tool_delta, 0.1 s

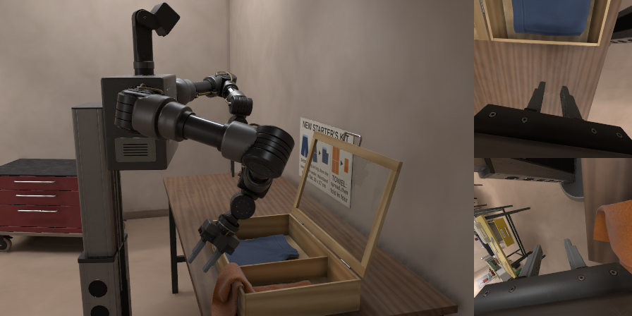R -112 558 1136, -60 79 -14, 76 62 19, 44. L 2 453 1743, 0 100 0, -100 0 -6, 30. Base. Camera 717, 0 22 98, 100 1 0

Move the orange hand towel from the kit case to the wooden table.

R500495477496499500500 L500500500 B500500500
